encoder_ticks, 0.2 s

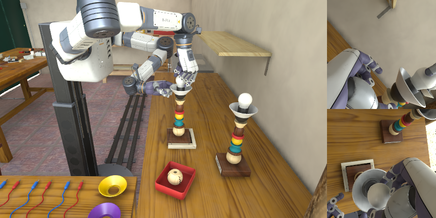R joints 120 39 -114 97 106 -83 88, 526 -165 304, -41 29 -86, 71 -49 -50, 31, tips 16 15 124, 15 78 125, 6 44 70, -10 40 60, -21 40 56. L joints 82 -2 -123 113 -10 -112 -152, 480 -116 233, 71 -70 0, -70 -71 0, 40, tips 15 -9 124, 15 -85 125, 7 -43 74, -10 -40 66, -21 -39 59. Torso joints 743. Base. Camera 576 -1014 588, -13 89 -45, 99 15 1
3413,2488,751,3153,3249,1106,3044,31,16,15,124,15,78,125,6,44,70,-10,40,60,-21,40,56,2982,2027,652,3334,1930,775,320,40,15,-9,124,15,-85,125,7,-43,74,-10,-40,66,-21,-39,59,743,0,0,2048

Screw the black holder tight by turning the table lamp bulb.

3375,2483,793,3128,3240,1121,2682,32,16,15,124,15,78,125,6,44,73,-10,41,64,-21,39,57,2980,2027,650,3333,1928,775,322,40,15,-9,124,15,-85,125,7,-43,74,-10,-40,66,-21,-39,59,744,0,0,2048
